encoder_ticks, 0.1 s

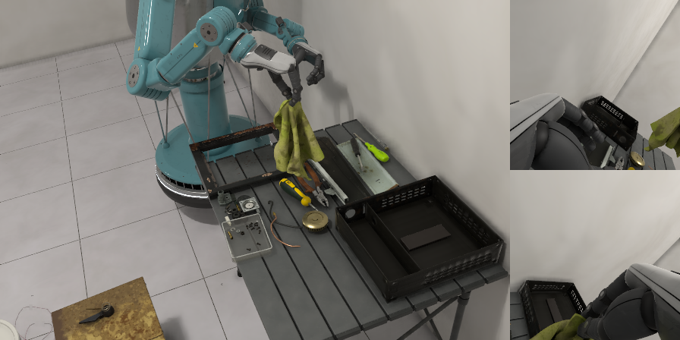R joints 21 41 25 119 45 -77 10, 549 -440 328, 29 7 -95, 95 -12 28, 0, tips 17 40 126, 22 53 126, 3 48 126. L joints 8 0 -36 104 30 -25 42, 440 -125 194, 3 -95 -31, -100 -3 0, 32, tips 15 -23 124, 21 -70 126, 4 -70 125. Torso joints 134. Camera 947 -1327 906, -39 68 -62, 90 43 -10
2284,2510,2328,3401,2559,1174,2166,0,17,40,126,22,53,126,3,48,126,2138,2045,1642,3233,2392,1760,2523,32,15,-23,124,21,-70,126,4,-70,125,134

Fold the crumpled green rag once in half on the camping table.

2221,2466,2329,3465,2594,1201,2138,0,20,79,104,19,26,112,5,35,118,2137,2045,1642,3234,2391,1760,2523,32,15,-23,124,21,-70,126,4,-71,125,134
